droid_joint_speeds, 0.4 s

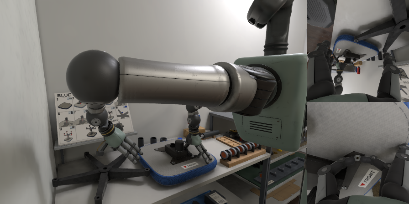R joints 86 32 -114 110 -67 -11 -20, 434 -142 64, -1 -1 -100, -99 -12 1, 11, tips 0 -16 129, 23 98 134, 0 13 131, -23 95 135. L joints 109 67 -122 102 -51 29 -42, 523 291 223, 7 -54 -84, 99 13 0, 126, tips 0 76 145, 23 -74 147, 0 -74 147, -23 -74 147. Torso joints 629. Base. Camera -57 690 568, 69 -70 -17, -71 -70 -2

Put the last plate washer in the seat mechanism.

[0.00, 0.00, 0.00, 0.00, 0.00, 0.00, 0.00, 0.88, 0.000, -0.005, 0.000, 0.000, 0.000, 0.000, 0.000, 0.005, 0.000, 0.000, 0.001, -0.002, 0.00, 0.00, 0.00, 0.00, 0.00, 0.00, 0.00, 0.00, 0.000, 0.000, 0.000, 0.000, 0.000, 0.000, 0.000, 0.000, 0.000, 0.000, 0.000, 0.000, 0.000, 0.000, 0.000, 0.000]
